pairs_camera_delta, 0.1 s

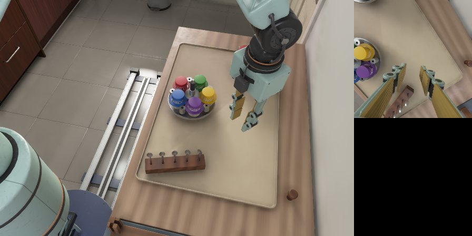R 199 1 862, -1 57 82, 54 69 -48, 41. Camera 1684, 0 -58 -81

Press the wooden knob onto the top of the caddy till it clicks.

position x=+32 y=+39 z=-12 rotation rx=-0.5 ry=+6.0 rz=+7.3
